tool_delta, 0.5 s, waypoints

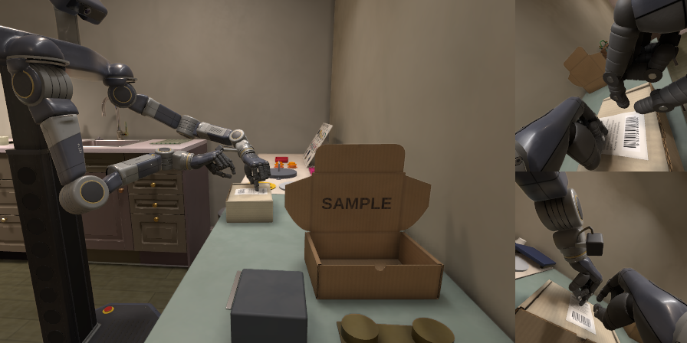R -98 221 991, 73 68 -3, 68 -73 -7, 0, tips 15 38 122, 16 58 124, 7 45 64, -10 42 58, -22 41 51. L -4 273 992, 16 94 -30, -45 34 83, 0, tips 21 -44 80, 17 -48 125, 6 -44 74, -10 -40 66, -22 -39 60. Base. Camera 357, 0 21 98, 100 1 0

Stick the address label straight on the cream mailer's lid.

R499497493500500500507t500492503i499504501m500497508r500499507l501498507 L499503509499500500500t501499501i499495502m500500500r500500500l500500500 B500500500
